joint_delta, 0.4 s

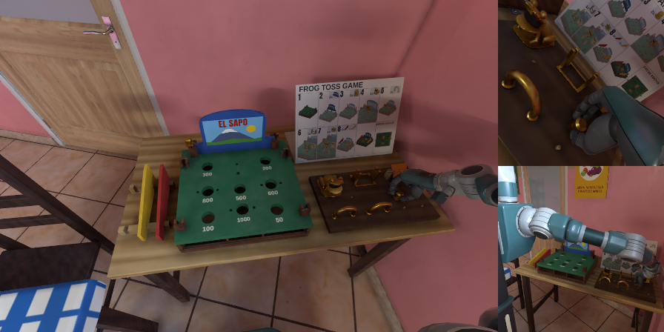R joints 45 75 -79 53 147 -39 -78, 469 -587 19, 1 0 -100, 94 33 1, 16, tips 16 31 124, 24 62 125, 6 62 125, -10 40 63, -21 39 57. Torso joints 714. Base. Head -8 50. Camera 129 -18 671, 64 -9 -77, -14 -99 0

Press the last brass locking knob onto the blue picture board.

R502502500502498499503485t500508497i500497499m500496498r500501495l500500496 B500500500
